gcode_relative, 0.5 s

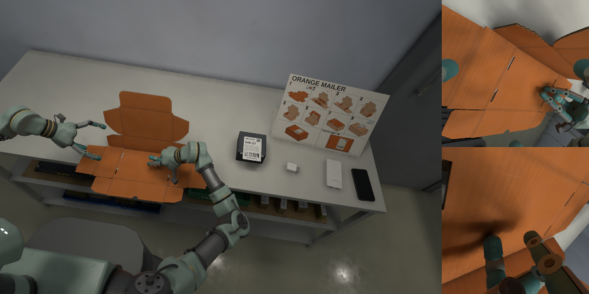R 529 -61 831, 9 73 -68, 8 67 74, 34, tips 0 34 130, 13 12 156, -4 -24 142. L 522 162 913, 27 -57 -78, 83 -27 48, 127, tips 0 72 147, 62 -35 147, -62 -36 147. Base. Camera 46 -313 1754, 55 0 -84, 13 -99 9

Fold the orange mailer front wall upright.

T1 G91 G1 X13.7 Y16.4 Z-20.5 A-9.9 B1.3 C0.2 S29.2
T1 M100 (index) -0.1 0.5 -1.1
T1 M100 (middle) -15.3 34.5 15.8
T2 G91 G1 X-58.8 Y-67.4 Z-18.3 A-1.3 B12.8 C17.0 S114.2
T2 M100 (thumb) 0.0 -6.8 0.9
T2 M100 (index) -7.3 4.1 0.6
T2 M100 (middle) 7.4 4.1 0.5
